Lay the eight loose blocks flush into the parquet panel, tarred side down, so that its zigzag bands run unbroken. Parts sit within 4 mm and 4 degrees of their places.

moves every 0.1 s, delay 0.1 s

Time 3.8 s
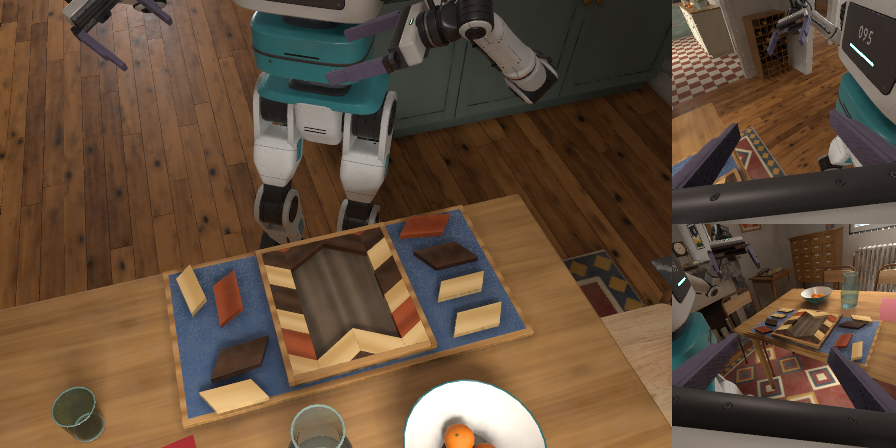C549 R402689534578531447438533428128e378710625 L502676503414546523525497597128e602699518

L501500499 B533502559
R501500499 B537502565
B541503570
B542503573
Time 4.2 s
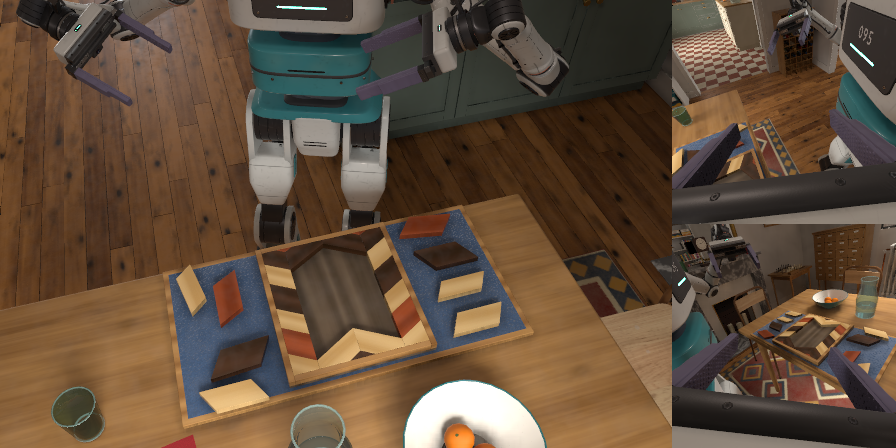C549 R410689505587531461452533419128e370710590 L514676492411546508507497600128e609699524

B542503573
B540503571
L500500501 B538502567
B534502560
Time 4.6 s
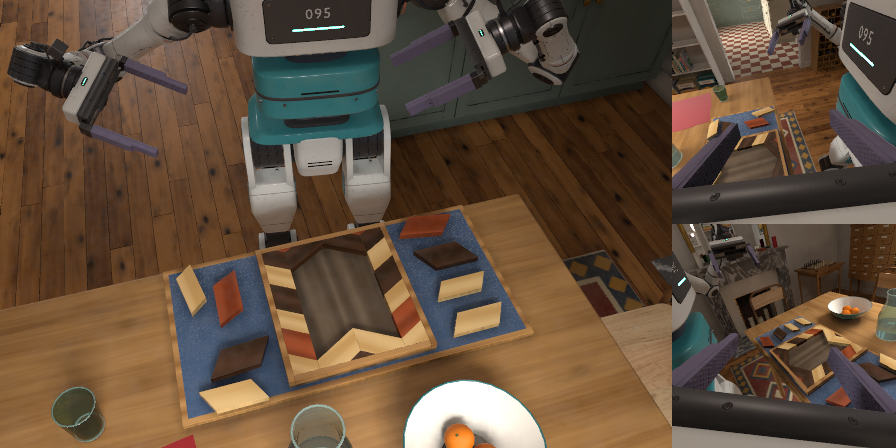C549 R427689470593531482472533410128e369710544 L532676481412546488485497599128e617699534

B529502551
B523501541
B517500530
R498500501 B509500517
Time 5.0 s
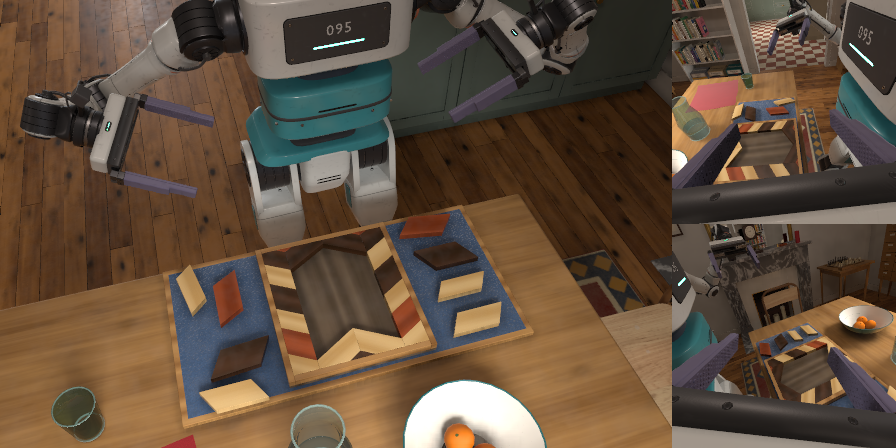C549 R445689448595532498487533407128e375710512 L546676476415546474469496595128e622699543

L499500500
hold
L499499500
hold
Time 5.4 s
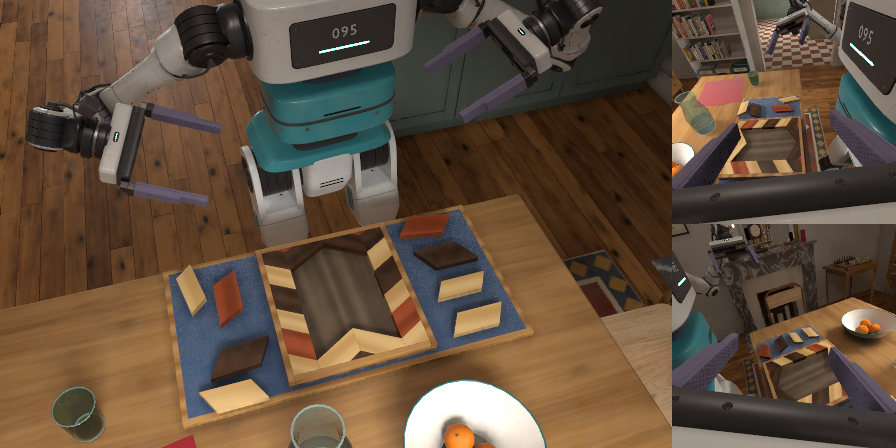C549 R448689445595532500489533406128e377710506 L548676476416546471466497594128e622699544

hold
hold
R502509495499498501460 L504510491500500499460
R504520489497496503460 L509521481501501498460
